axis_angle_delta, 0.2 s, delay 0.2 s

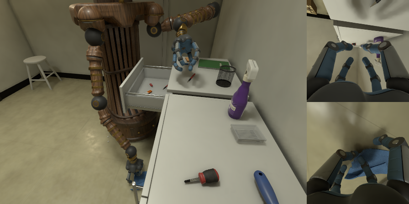R 574 -274 29, 6 3 -100, 91 42 7, 1, tips 0 -11 178, 72 1 179, 0 10 175, -73 0 178. L 679 40 927, 73 -43 -54, 3 80 -60, 50, tips 0 35 179, 35 0 179, 0 -35 179, -35 0 179. Camera 1188 -504 1223, -67 45 -59, 56 83 -1

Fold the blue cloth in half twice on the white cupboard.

right position: 0.2 0.0 3.5; rotation: 0.77 0.45 -0.45 0.1; gripper: 0.0; thumb: 0.0 1.2 -0.8; index: 0.0 -0.1 0.0; middle: 0.0 -1.4 -0.8; ring: 0.0 0.0 0.0
left position: 0.0 0.0 0.0; rotation: 0.17 0.00 0.99 0.1; gripper: 5.0; thumb: 0.0 0.0 0.1; index: 0.0 0.1 0.0; middle: 0.0 0.0 0.0; ring: 0.0 0.0 0.0
